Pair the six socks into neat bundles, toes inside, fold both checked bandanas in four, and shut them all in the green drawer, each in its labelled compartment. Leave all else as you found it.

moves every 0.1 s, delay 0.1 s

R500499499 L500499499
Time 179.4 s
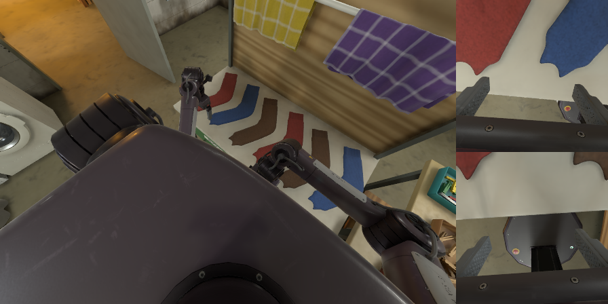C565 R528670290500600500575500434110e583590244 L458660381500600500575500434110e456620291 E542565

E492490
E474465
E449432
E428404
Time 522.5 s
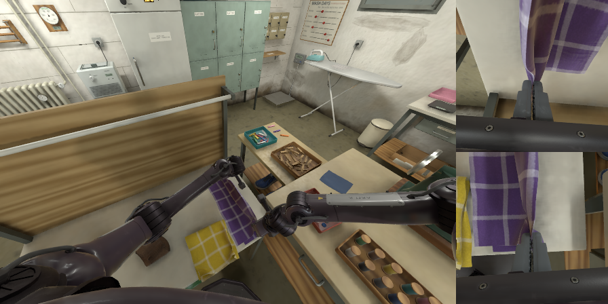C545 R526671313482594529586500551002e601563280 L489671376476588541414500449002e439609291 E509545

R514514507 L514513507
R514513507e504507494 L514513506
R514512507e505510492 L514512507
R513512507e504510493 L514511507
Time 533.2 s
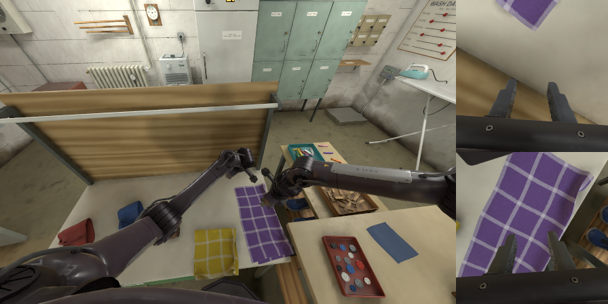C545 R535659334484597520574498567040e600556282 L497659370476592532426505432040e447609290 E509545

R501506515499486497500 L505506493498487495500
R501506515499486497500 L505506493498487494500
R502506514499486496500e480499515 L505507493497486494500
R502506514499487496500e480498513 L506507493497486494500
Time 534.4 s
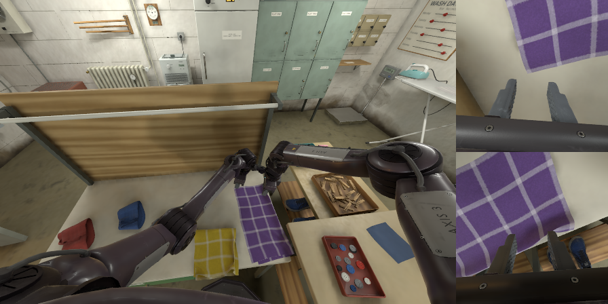C545 R539669354493600505518496598040e575557296 L506669363489599508482506402040e458610285 E509545

R502506514498486496500e470520506 L506506494498487494500
R502506513499487497500e471519505 L505506494498488494500
R502505512499488497500e469519502 L505505495498489495500
R502504509499491497500e469518501 L505504495498491496500
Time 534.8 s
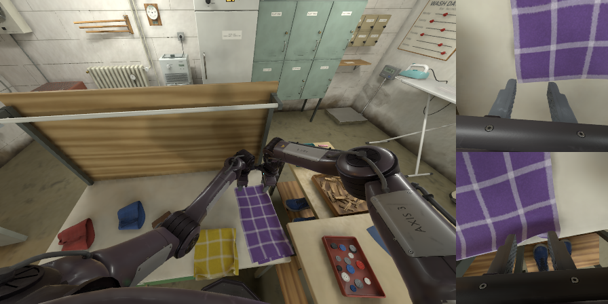C545 R540672361497600501497499600040e565563298 L508672360496600503503503400040e461611283 E509545

R501502505500494498500 L503502496499493498500
R501500502500496499500 L501501497499496499500
R501500499
hold
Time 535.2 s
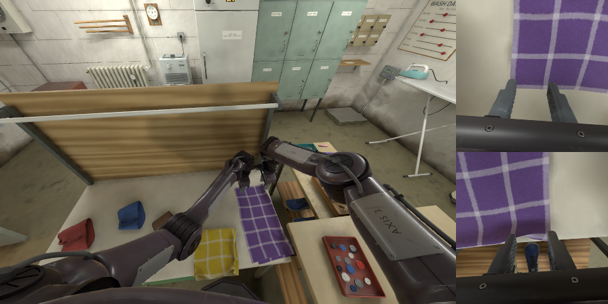C545 R541674364500600500486500599040e557567299 L510674359500600500514500401040e462611282 E509545

R500499498
hold
hold
hold
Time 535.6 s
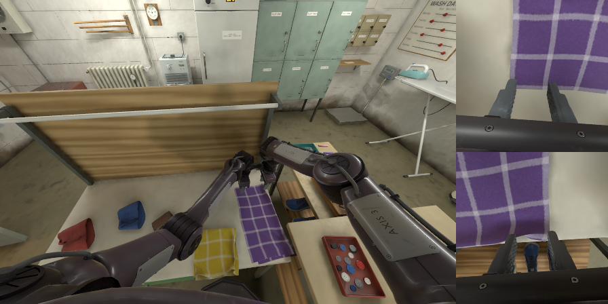C545 R540674365500600500486500599040e556568299 L510674359500600500514500401040e462611282 E509545

hold
R501498496
R501498495
hold
hold
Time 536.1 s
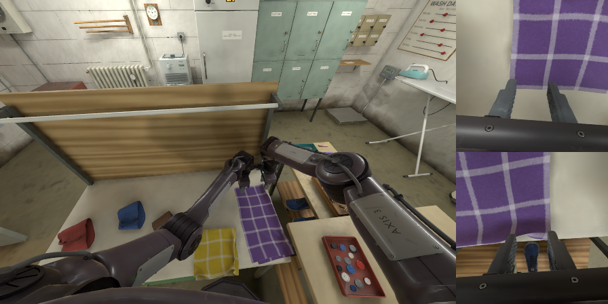C545 R541674364500600500486500599040e557567299 L510674359500600500514500401040e462611282 E509545

hold
R498500497 L498501499
R497502497 L497502498
R496504496 L495504498
R494506496 L493507497501499499500
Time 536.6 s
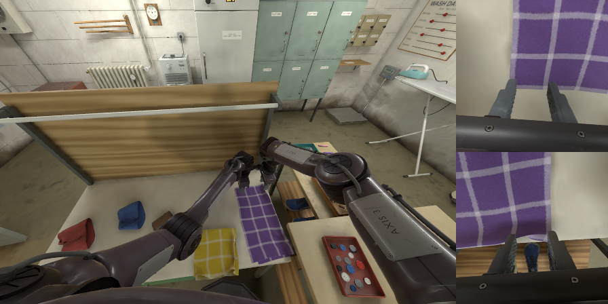C545 R540675364500600500486500599040e556568299 L510675359500600500514500401040e462611282 E509545

R493508496 L493510497
R494509496 L494510497500500500500
R496510496 L496509498
R499509497 L498509499
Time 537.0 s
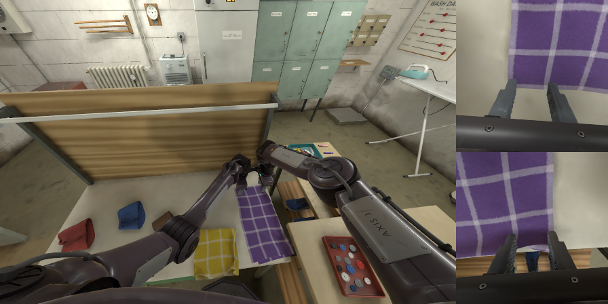C545 R538678363500600500486500599040e553571298 L508679359500600500514500401040e461612281 E509545

R502508497 L501508499
R504506498 L504506499
R506504498 L505504499
R505502498 L505503499
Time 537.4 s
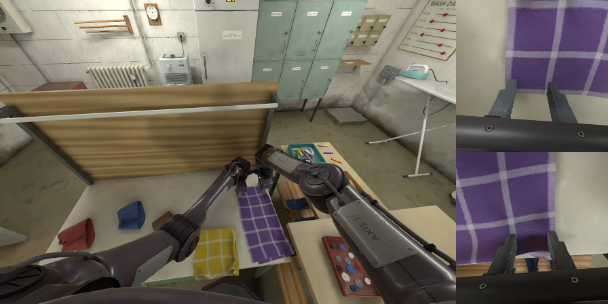C545 R538683363500600500486500599040e549575297 L508683358500600500514500401040e461612282 E509545

R505502497 L504503499
R504502496 L503502499
L502501499
R502499497
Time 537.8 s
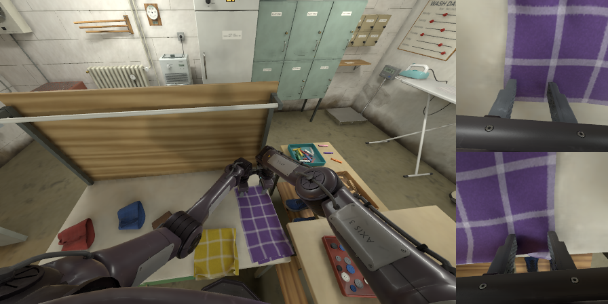C545 R540684364500600500486500599040e548578296 L510684359500600500514500401040e462610283 E509545

hold
hold
hold
hold
hold
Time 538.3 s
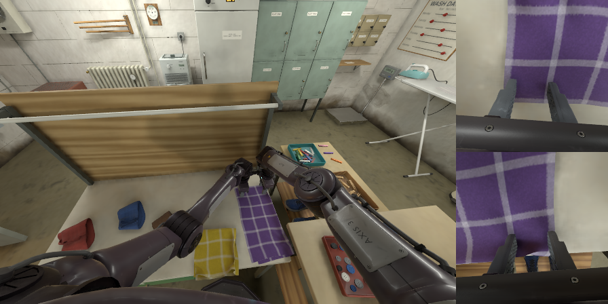C545 R540685364500600500486500599040e548578296 L510685359500600500514500401040e463610283 E509545

R500498495
hold
R500498495
hold
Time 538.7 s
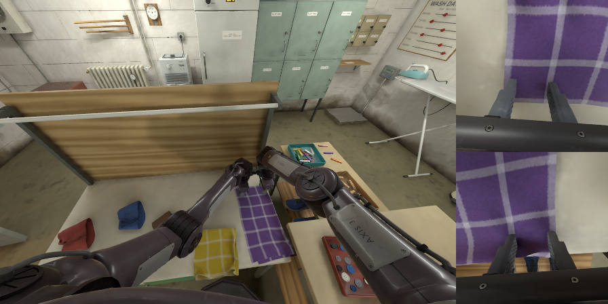C545 R540685364500600500486500599040e548578296 L510685359500600500514500401040e463610283 E509545

hold
hold
L499500499
R500499497 L499501499
R500501497 L500502498
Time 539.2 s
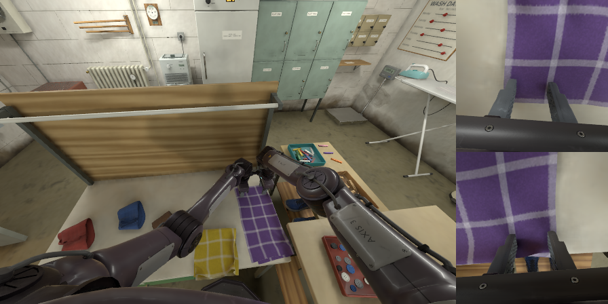C545 R540685364500600500486500599040e549577296 L510685359500600500514500401040e463610283 E509545

R500502496 L500503498
R500502495 L499503499
R500501496 L499504499
R500501497 L499505498
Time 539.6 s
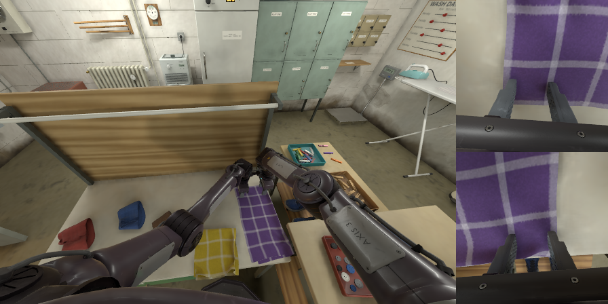C545 R540686364500600500486500599040e547579296 L511686359500600500514500401040e463609284 E509545

R500502497
L499504499
hold
hold
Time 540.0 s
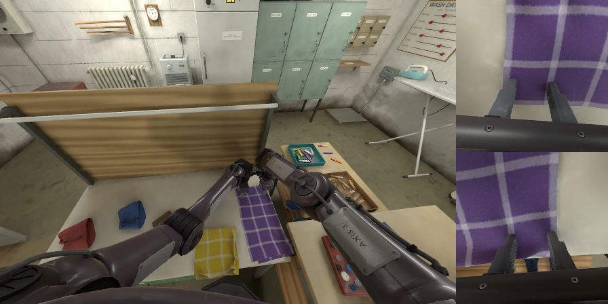C545 R541686365500600500486500599040e546581296 L511686360500600500514500401040e463609286 E509545

R500502496500500500493 L499504498500500500493
R500502495 L499504497
R500501493 L499503495
R501501492500500500504 L500503494500500500504
R501502491 L499503494500500500493
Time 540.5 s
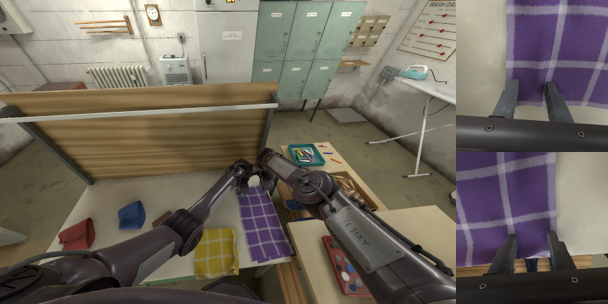C545 R541686364500600501486499599040e548579296 L511686359500600500514500401035e463610285 E509545

R501501491499500500493 L499504493
R501501491 L499504493
R501502492 L499503493
R501502492 L499504493
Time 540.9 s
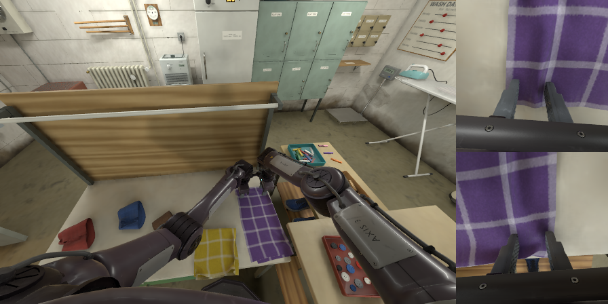C545 R541686362500600500486500599034e552577297 L511686358500600501514501401033e462611283 E509545

R501502491500500500493 L499504494
R501501491 L499504494500500500493
R501502492499500500493 L499504494
R501502493 L499504494499500500493
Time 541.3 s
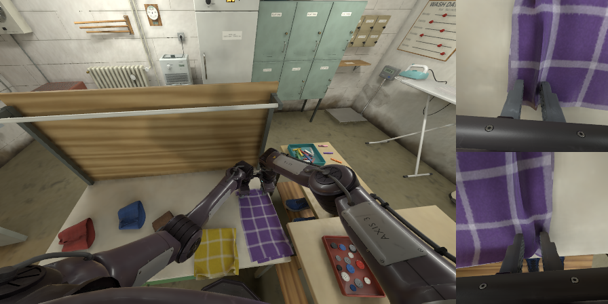C545 R541686361500600501486499599020e556575297 L511686356501600501514501401022e462612281 E509545

R501502494499500499495 L498504495
L498504497500500500495
R500502496500500500497
L498504497500500500497
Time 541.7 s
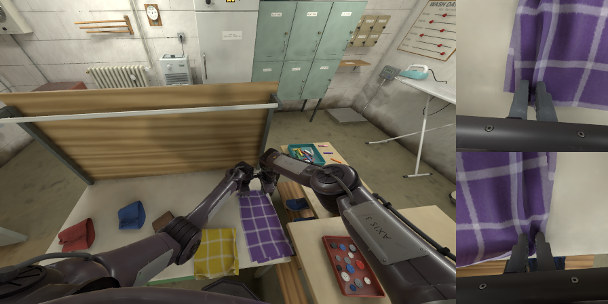C545 R541686360500600500486500599009e556575297 L511686355501600501514501401009e462613281 E509545

R501502496499500500497
L498504499499500500497
R500503497
R500503497500500500500
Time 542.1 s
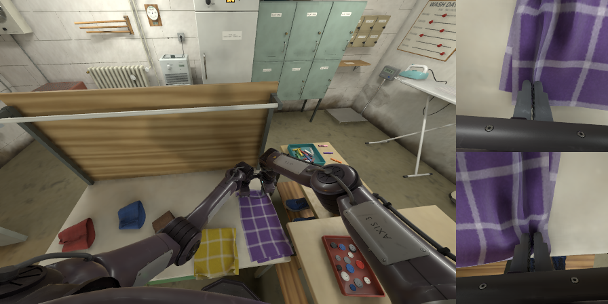C545 R541686360500600500486500599004e556575298 L512686355501600501514500401002e462613281 E509545

L498504498500500501504
R500502497500500500504
L498504498500500500500
hold
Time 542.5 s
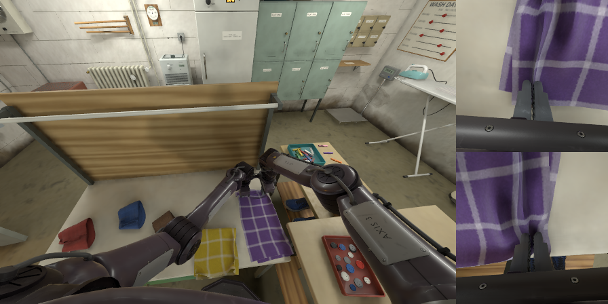C545 R541686360501600500486500599004e556575298 L512686355500600500514500401002e462612281 E509545

hold
L499501499500500500540
L498503499499500500540
L498502499499500500528
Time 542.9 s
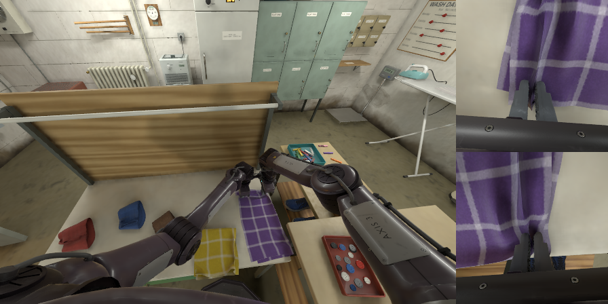C545 R541686360501600500486500599005e556575298 L511686355501600501514500401016e462613281 E509545

L498502498499500500500
L498501499498500500500
L498500499
L498499500
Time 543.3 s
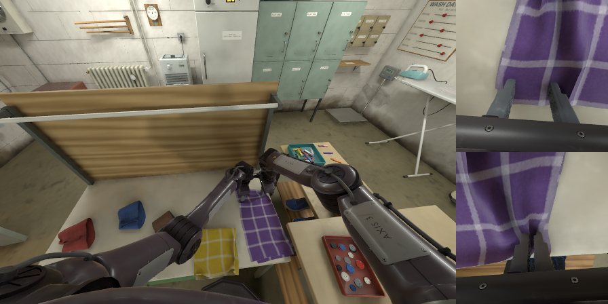C545 R541686360501600500486500599005e556575298 L511686355501600499514499401044e462612282 E509545

L497498501499500500500
L497498502
L499498503
L499498503
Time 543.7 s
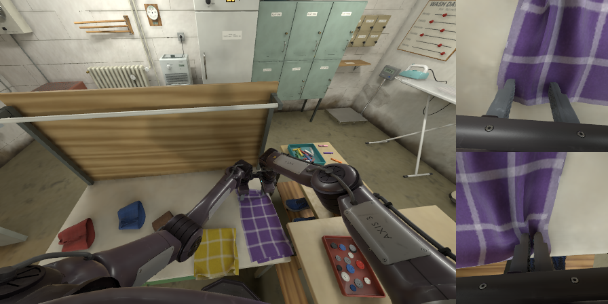C545 R541686359501600500486500599005e557575297 L511685356501600497514497401044e463611282 E509545

L498498503
L498499503
L499499502
L499499501
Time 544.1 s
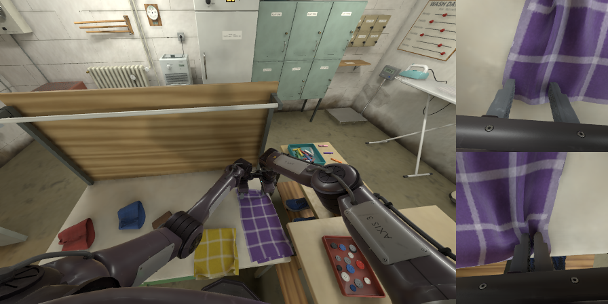C545 R541686359501600500486500599005e557575297 L510685358501600497514497401044e463610284 E509545

hold
hold
hold
L499500500
hold
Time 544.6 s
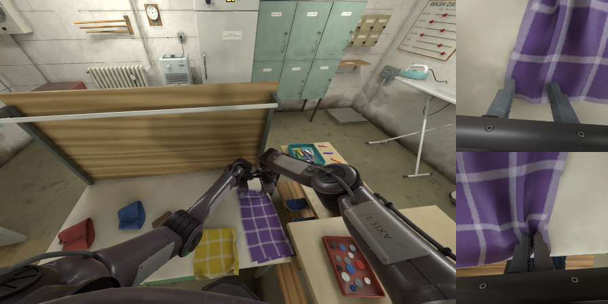C545 R541686359501600500486500599005e557575297 L510685358501600497514497401044e463610284 E509545

L499499500
L499499500
hold
L499500500500500501500
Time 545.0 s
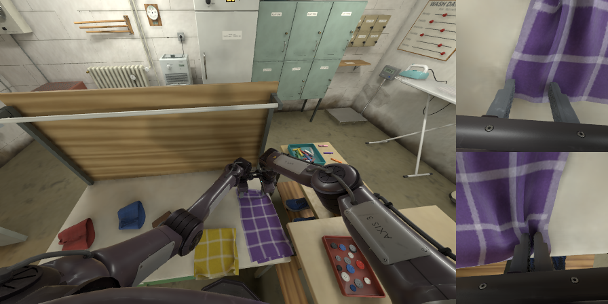C545 R541686359501600500486500599005e557575297 L510685359501600497514497401044e463609285 E509545

hold
hold
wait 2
L499501498
L499503498
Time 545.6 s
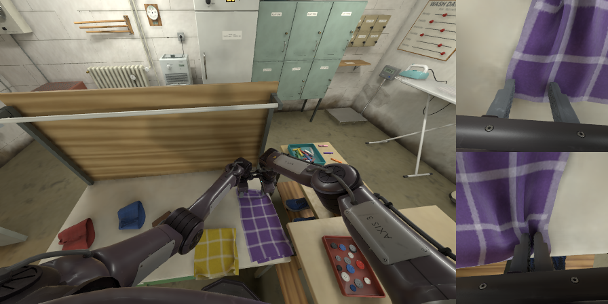C545 R541686359501600500486500599005e557575297 L510685359500600497514497401044e463609285 E509545

L499504499
L499505498
L499506498
L499505498
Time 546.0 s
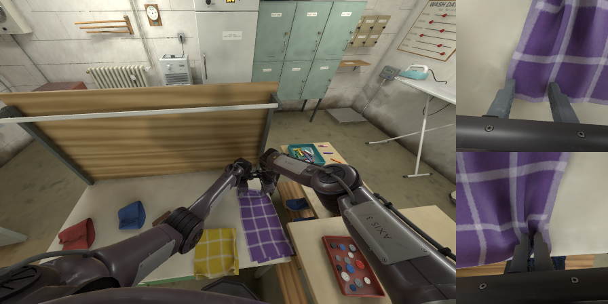C545 R541686360501600501486499599004e557575298 L510686359500600498514498401044e463608286 E509545

hold
hold
hold
L498504496499500500493
L499504495
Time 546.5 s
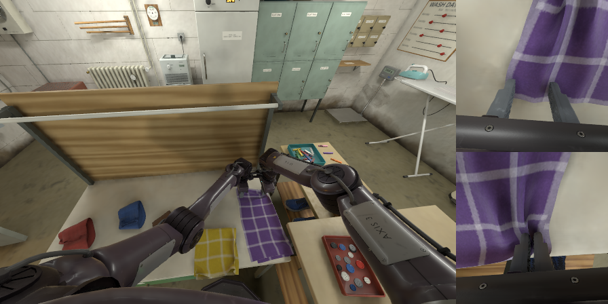C545 R541686360501600501486500599004e556575298 L510686360500600498514499401044e464608286 E509545

L499504494
L499504492498500500504
L499504492
L499504492499500500493
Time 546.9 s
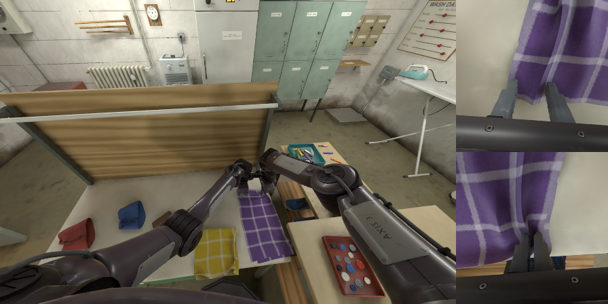C545 R541686359501600500486500599005e557575298 L510686358500600499514499401037e463609285 E509545

L499505492
L498504492
L498504492498500500493
L499505493498500500493
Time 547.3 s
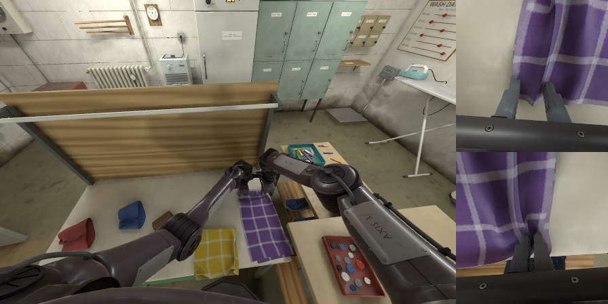C545 R541686360501600500486500599005e557575298 L510686356500600499514499401030e462611283 E509545

L499505493
L499505492
L499505493
hold
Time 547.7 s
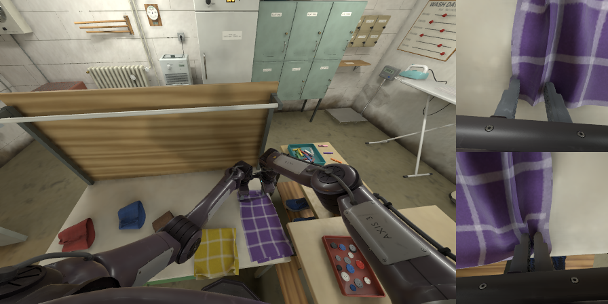C545 R541686360501600500486500599005e557575298 L511686355501600499514498401031e462612281 E509545

L498505495499501501493
hold
L498505496498500500493
hold
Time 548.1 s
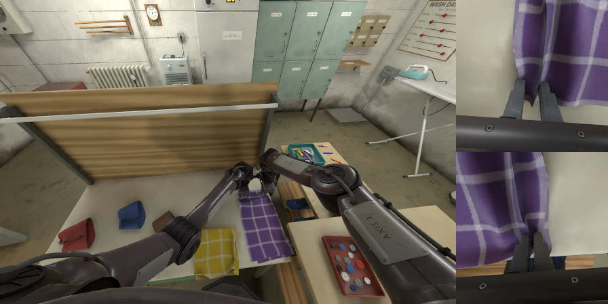C545 R541686360501600500486500599005e557575298 L511686355500600499513499401018e462612281 E509545

L498505497499500501496
L498505496499500501500
L498505497499500500497
hold
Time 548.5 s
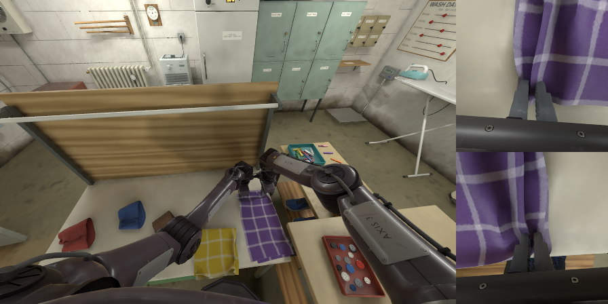C545 R541686360501600501486500599004e557575298 L511686355500600498514498401005e462612281 E509545

L498505497499500501497
hold
hold
L498505497499500500500e498496507
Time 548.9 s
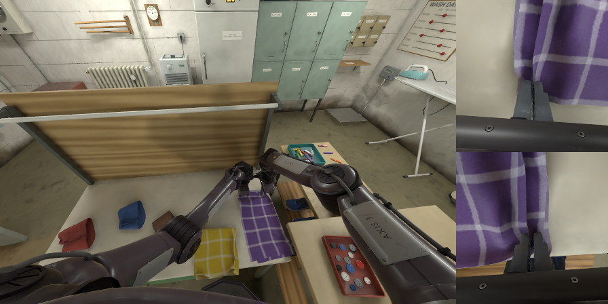C545 R541686360501600500486500599005e557575298 L511686355500600498514498401002e462612281 E509545

Le496494511
L498505497499500500504e496492514
Le497490515
Le498488517
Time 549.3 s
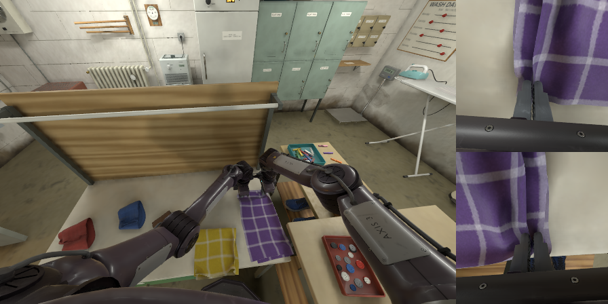C545 R541686360501600501486500599004e557575298 L511686355500600498514498401002e460611284 E509545

Le498486518
Le500484519
Le501482519
Le503480519
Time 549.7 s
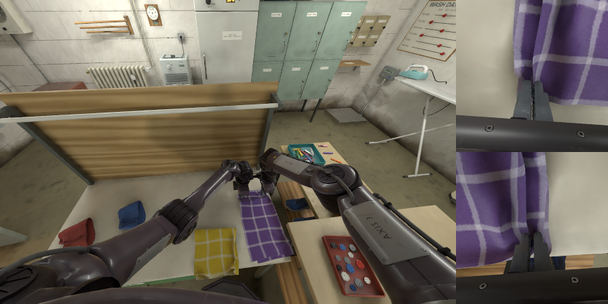C545 R541686360501600501486500599004e557575298 L511686355500600498513498401002e459606291 E509545

Le505479518
Le507479516
Le510478514
Le512478512
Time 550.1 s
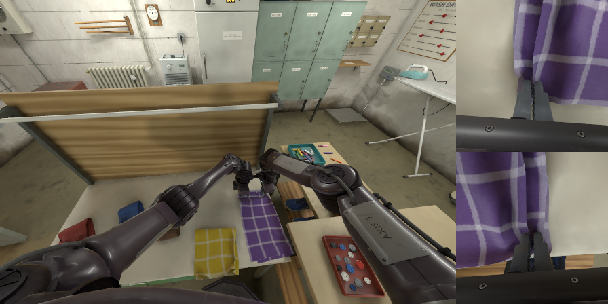C545 R541686360501600501486500599004e557575298 L511686355500600498513498401002e460598298 E509545

Le515480509
Le517481506
L498504497e516484503
R500501497 L498503496e509492500
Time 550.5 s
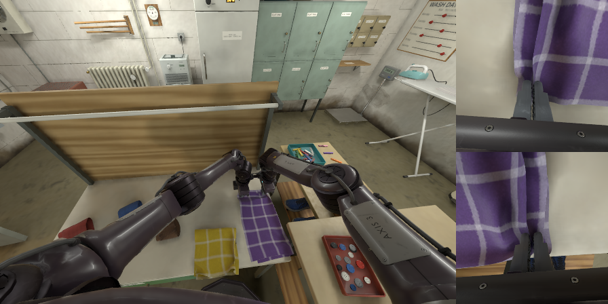C545 R541686360501600501486500599004e557575298 L511686355500600498513498401002e464590302 E509545

R500499497 L498501496
R500496496 L498498496
R501493495500500501500 L498494495501500500500
R501489495500500501504 L499489494
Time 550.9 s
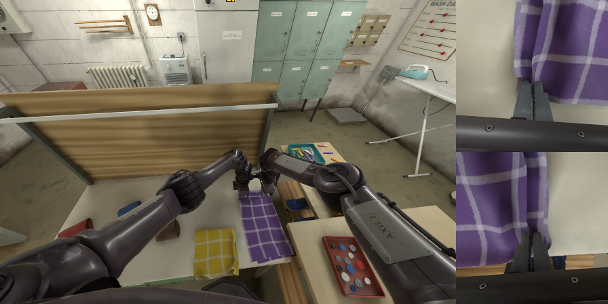C545 R541685358500600500486500599003e558574297 L511686354500600498514498401002e464589302 E509545

R500487493500500501504 L499486493502499500500
R501485492501500500500 L499485492502499500500
R501485491501500500500 L499485491
R501484490502500500500 L500484490502500500500
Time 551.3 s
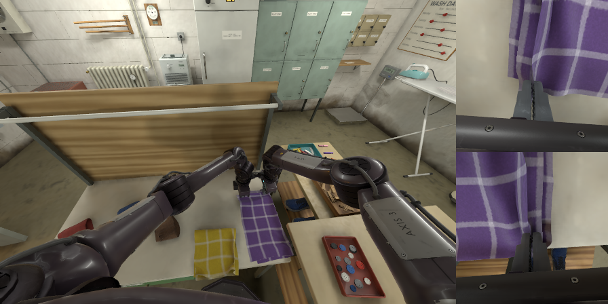C545 R541680356499600501486499599002e565569297 L510680351500600500514500401002e456592302 E509545

R501483489502500500500 L500484489502500501500
R501483488502500501500 L501484488502500501500
R501484487502500501500 L501484487502500501500
R502486485502500500500 L502484486502500500500e493497504
